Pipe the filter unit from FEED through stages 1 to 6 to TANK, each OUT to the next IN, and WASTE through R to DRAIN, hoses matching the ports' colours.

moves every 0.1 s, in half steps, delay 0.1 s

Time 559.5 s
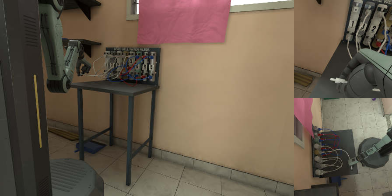C511 R369524567465591520548499588000t520542648i522568650m508554576r486552567e383531463

R500500500497500499500
hold
hold
hold
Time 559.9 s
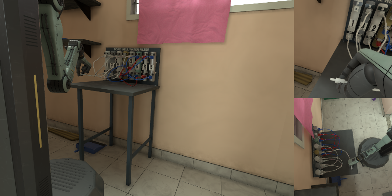C511 R369524566465592519548500588000t520542648i522568650m508554576r486552567e383531463

hold
R500496500
R500484500e500484500
R500470500e501468497
R500460500e500458500
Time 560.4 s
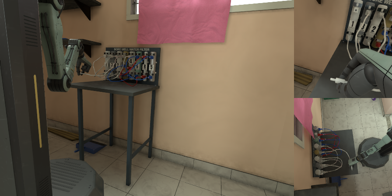C511 R369520567465592519548500588000t520542648i522568650m508554576r486552567e383528464

R500452500e499458505
R500448500e501458509
R500454500e500458504
R500458500e500458500
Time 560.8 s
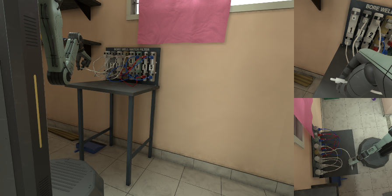C511 R369510567465592519548500588000t520542648i522568650m508554576r486552567e383518465

R500460500e501458497
R500458500e500458500
R500458500e500458500
R500458500e500458500
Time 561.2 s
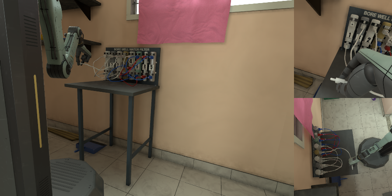C511 R369501567465592519548500588000t520542648i522568650m508554576r486552567e383509465

R500460500e501460497
R500460500e500460500
R500462500e500460500
R500468500e500462493
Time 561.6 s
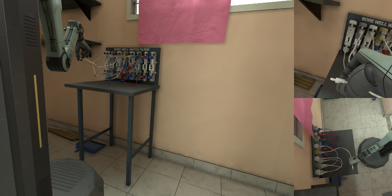C511 R369492567465592519548500588000t520542648i522568650m508554576r486552567e383500465

R500480500e501470490
R500494500
hold
hold
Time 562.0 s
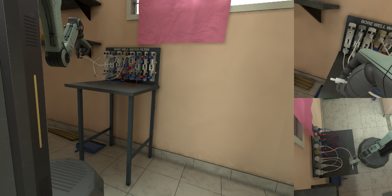C511 R369490567465592519548500588000t520542648i522568650m508554576r486552567e383496463

hold
hold
R506494518496514505500
R512490537492528509500
R519488554488542511500
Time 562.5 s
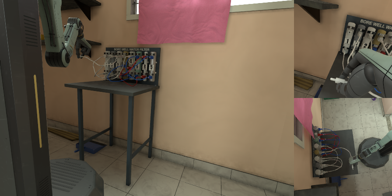C511 R370489569464591520554503584000t520542648i522568650m508554576r486552567e382495469

R523486563486552512500
R522482566490556510500
R519482565492558509500t504517495
R519482565495560507500
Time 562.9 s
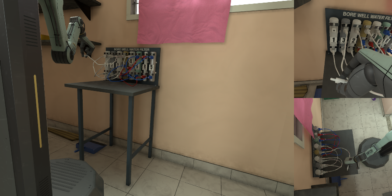C511 R375486583464590526581516557000t520542648i522568650m508554576r486552567e379489487

R519482565499560505500
R517482566502558503500
R516482564504558500500
R516482564508560498500
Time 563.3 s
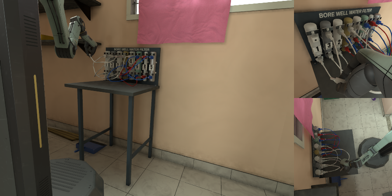C511 R379482598475588540597520515000t521542648i522568650m508554576r486552567e374480503

R516484564510558497500
R517488566511554496500
R517492566512550493500
R519500570510538494500
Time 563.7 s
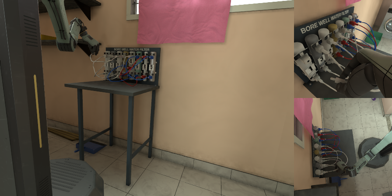C511 R384479613497585552595518475000t521542648i522568650m508554576r486552567e369468516

R525510576509524495500
R528512569505512497500
R526508557503504501500
R517504537
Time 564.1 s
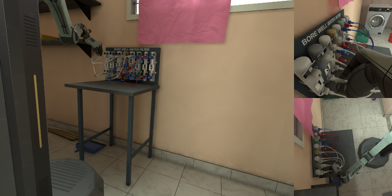C511 R390481629509583555590516460000t521542648i522568650m508554576r486552567e370456526

hold
hold
hold
hold
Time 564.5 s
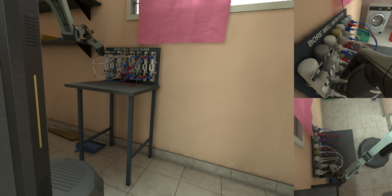C511 R391481632509583556590517460000t521542648i522568650m508554576r486552567e370455527

R501500502
R504504507497500502500
R504506511492502502500
R503504510492502502500t502517494
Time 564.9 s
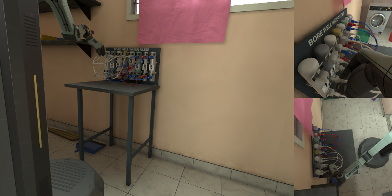C511 R392482633508584553590517459000t521542648i522568650m508554576r486552567e371452529

R504500507
R504500507
R504500507
R505498509
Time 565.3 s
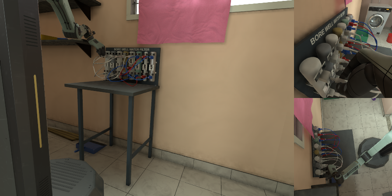C511 R393482635508585552590517459000t520542648i522568650m508554576r486552567e371449531

R505500509
R503500505
hold
hold
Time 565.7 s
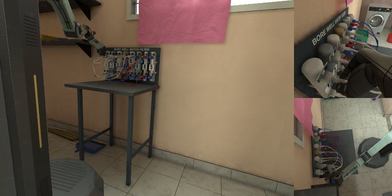C511 R393482636508585552590517459000t520542648i522568650m508554576r486552567e371448532

hold
R500500504
R502500508
R502498511
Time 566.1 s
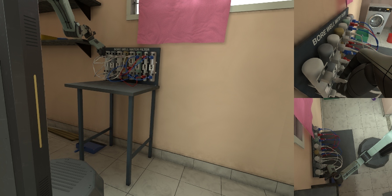C511 R393482636508585552589517459000t520543648i522568650m508554576r486552567e371447533

R503498512
R504498514
R504498514
hold
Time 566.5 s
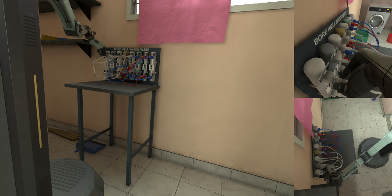C511 R393482637508585551589517459000t518544647i522569650m508554576r486552567e371445534

hold
R502496508
Rt503512496
hold
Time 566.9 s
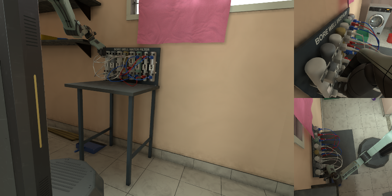C511 R394483638508585551589517459000t519547646i522565649m508554576r486552567e372444534

hold
hold
R500496504
R499498503
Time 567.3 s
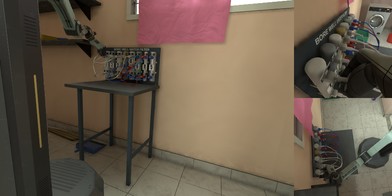C511 R394483638508585552589517459000t519547646i522565649m508554576r486552567e372444534

R499500503
R499502503
R500502504
R501502506
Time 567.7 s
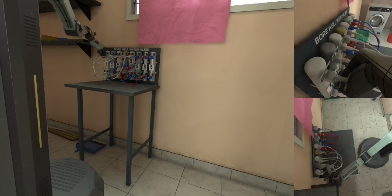C511 R393484638508585552589517459000t519548646i522563648m508554576r486552567e371445534

hold
R504498507
R505496509
R503496510
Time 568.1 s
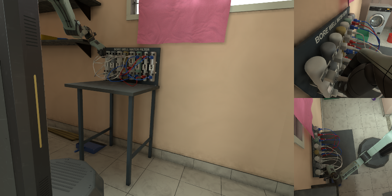C511 R394484638508585552590517459000t519548646i523563648m508554576r486552567e372444534

hold
hold
hold
Rt501499501i500501500m500498513r500496512
Rt502506499i501494498m500498509r500497509
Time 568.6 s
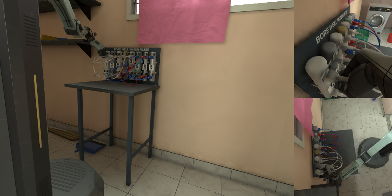C511 R394484639508585552590517459000t519548646i522563648m508553579r487551570e372443534

R502498503t502512496i502487495m500500503r500499503
R501500502t502513495m500500496
R501500502r500500497
R501500502t502512496m500500496r500501497
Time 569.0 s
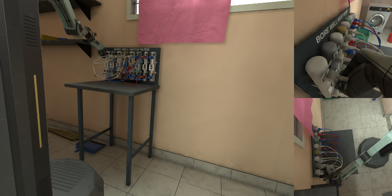C511 R394485639508585552590517459000t519549646i522563648m508552581r486550573e372443534

R502500503r500501497
R500500504m500500497r500501497
R501498506i502487495m500501497r500501497
Rt501499501i500501501m499500510r500498509
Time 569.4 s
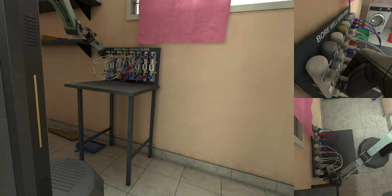C511 R394485640508585552590517459000t519550646i523563648m508553577r486551569e372443535

Rt502506499i501494498m500500508r500498507
Rt501497502i499502501m500500510r500498509
Rt502505499i501494498m500500502r500500502
Rt502512496i502487495m500500497r500501498
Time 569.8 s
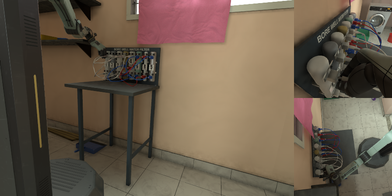C511 R394485640508585552590517459000t519548648i522565650m508552588r487548578e372442535

Rt503516494i503483493r500500496
Rm500500496r500500497
Rm500500496r500500497
Rr500501497
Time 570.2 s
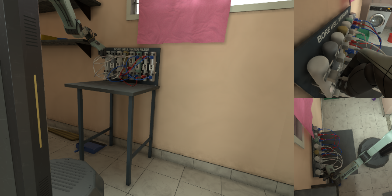C511 R394485640508585552590517459000t519549647i522563649m508552582r486549574e372442535

Rm500500496r500501497
Rm500500496r500501497
Rr500501497
R501498497m500501498r500501497
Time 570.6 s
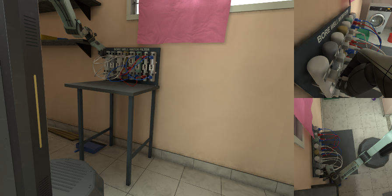C511 R394485640508585552590517459000t519550647i522563649m508553577r486550570e372442535

R497500490500498500500m500502498
R492504482500494500500t502512496i502487495r500501498
R481512467498486501500t502509497i502491497
R473520458499480505500
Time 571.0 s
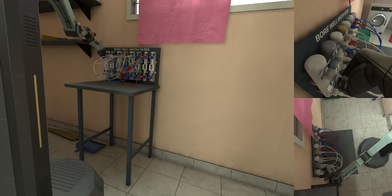C511 R392486636505585552592517464000t519549647i522563649m508555576r486552567e371450531

R463532452499476510500t502510496i502489496
R458540451498470513500t502512496i502487495
R455544450499466514500t502514495i502486494
R454546453501466513500t502515494i502485493
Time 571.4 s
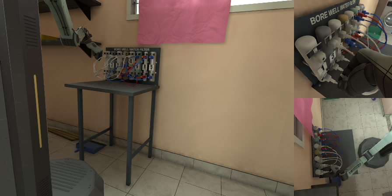C511 R382494625486585550595525484000t519549647i523562649m508555575r486552567e373467517

R455550454500464507500
R456554456501462502500t503512495i502488495
R459558461501460495500t502507498i501493498
R463562464502460487500t502506498i501494498
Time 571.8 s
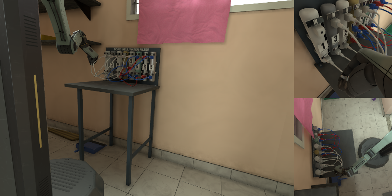C511 R372505616471585545596526512000t518549647i522562649m508555575r486552567e373479503

R467568466501458481500t502508498i501492497
R469570470500456477500t503510497i502490496
R470570471501456474500t502512496i502488495
R471570473501458474500t503514495i503487495
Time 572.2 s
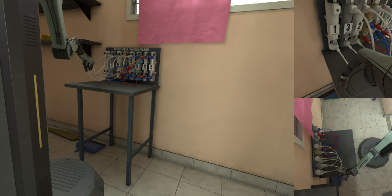C511 R365521608473590535590510543000t519549648i523562649m508555575r486552567e374487490

R475564477502466480500t503516494i503485494
R484556484502474487500
R491548489500482493500
R498540492498490497500t502514495i500487494
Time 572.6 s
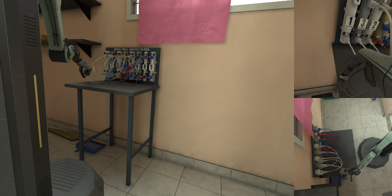C511 R361534604477593530579500561000t519549647i525562649m508555575r486552567e374490482

R500522496t502512496i500489495
Rt502506498i500494498
R500498500501500502500t502505498i501495498
R500498500
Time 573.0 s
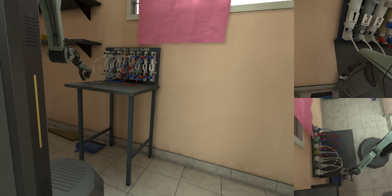C511 R361537604477593529578500562000t518549648i523563649m508555575r486552567e375491482

hold
hold
R492502509500486500500
R482506517503474501500t501499501i499501501m500498514r500497513
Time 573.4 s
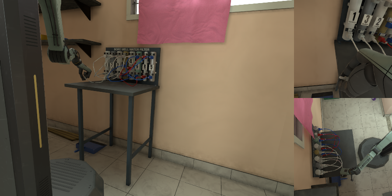C511 R360537604475593528576500566000t518548647i523562649m508555575r486552567e375491482

R478510522504468502500t501501501i500500501
R478514522502468503500i500499501r500498510
R481518520502472503500t501500500i500499500
R486522515504476502500t502507498i501492497m500500499r500500499
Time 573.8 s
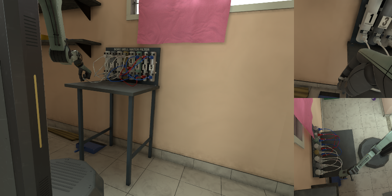C511 R355540609468592523559500581000t519547649i522565651m508552589r487548580e376490484

R492522509501484502500t502514495i503484494m500500496r500500496
R494520506501492502500t503522492i503484493
Ri503486493m500500496r500500496
R500504500t503521493m500500496r500500497
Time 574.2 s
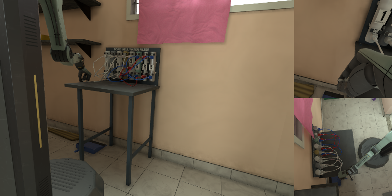C511 R353544610465591521552500585000t518546648i524560650m508553585r487549575e377489486

Rt503517495i501492496m500500496r500500497
Rt502510497i500490497m500500496r500501497
Rm500500496r500501497
Rr500500497
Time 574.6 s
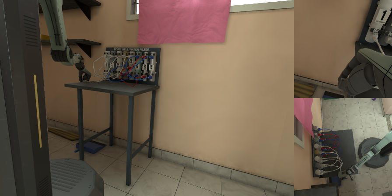C511 R353544610465591522552500585000t518549648i523562650m508553580r487549571e377490485

Rt502504498i500495498m500500501r500499501
R502498499t501495500i498507500m500500507r500499506
Rt502489500i497519501m500500507r500500508
R503498498t501489500i498515500m500501508r500500507
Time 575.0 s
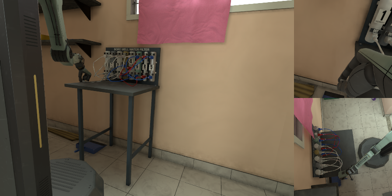C511 R353544610465591522552500585000t519544648i522567650m508552584r487548576e377490485

R510496494501496502500m500500505
R518494492502494503500
R520492491503492505500
R520492491504492507500
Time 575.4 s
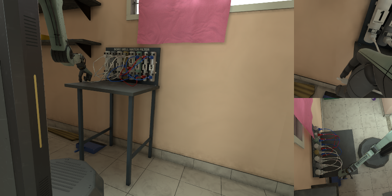C511 R356543609462590521549500587010t519536648i521576650m508552589r487548580e379491483

R520492491504492507500
R517494490501492506500
R511494496502496503500
hold
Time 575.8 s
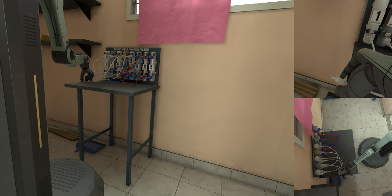C511 R360541607457588521544500590010t519536648i521576650m508552589r487548580e381492480

hold
R500500500
Rt500501500i500498500
R500500500502508503500t500504500i500495500
R498500501503514505500i500495500
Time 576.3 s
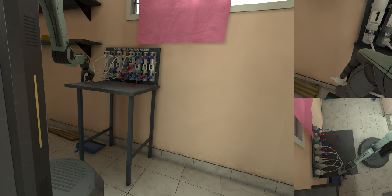C511 R360541607457587523547499588008t519537648i521575650m508552589r487548580e381492479

R498500501502510503500t500504500i501494500
R500500500t500503501i501494500
Rt500503501i501494500
Rt501503499i501495498
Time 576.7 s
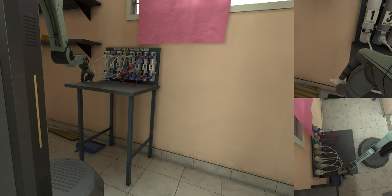C511 R360541607457586526551499586002t519539649i522569651m508552589r487548580e381492479

Rt502511496i502489496m500500497r500500497
Rt502518493i503483493m500499496r500500496
Rt502519493i503483493
Rt502519494i503481493m500500496r500500497
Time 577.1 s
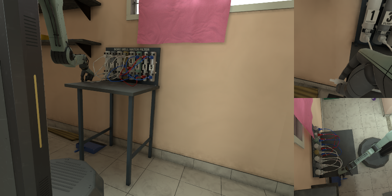C511 R360541607457586526550499586000t519541648i522568650m508552586r487548576e381492479

Rm500500496r500500497
Rm500500496r500500497
Rm500500496r500501497
R500496500t503518494m500500496r500501497
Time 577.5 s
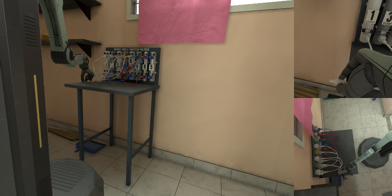C511 R360541607457586526550499586000t519541648i523568650m508552581r487549572e381492479

R498484497
R497470488t504519494m500501497r500501497
R501454465
R505444440
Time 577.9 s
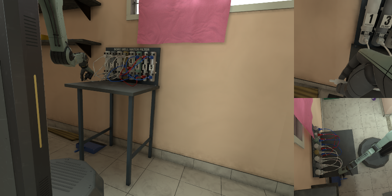C511 R360535604457586526551499586000t519541648i523568650m508553577r487550569e381494475

R515448410498500501500m500501499r500502499
R525456391
R528450389498504501500
R529436402498510501500
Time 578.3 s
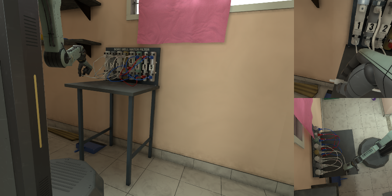C511 R364524582457586527552500585000t519541648i523568650m508554576r487552568e383498456

R528412433498518501500
R525394467497530502500
R523390503494542506500
R521398529494552510500
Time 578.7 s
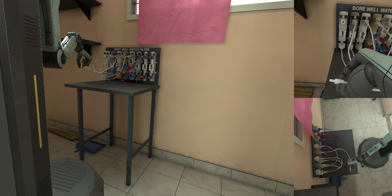C511 R370502574462586535570502572000t519541648i523568650m508554576r487552568e383498456

R521416548494556513500
R520434558494558513500
R519450565495560512500
R519462570496560509500t505519494i502482493
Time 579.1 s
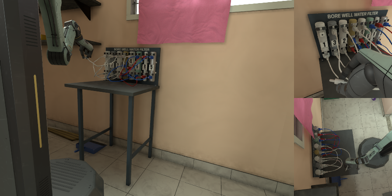C511 R375487586471584547593512536000t519541648i523568650m508554576r487552568e377492479

R518466571498560508500
R517468569501560506500
R518472571504558502500
R517474573507556500500
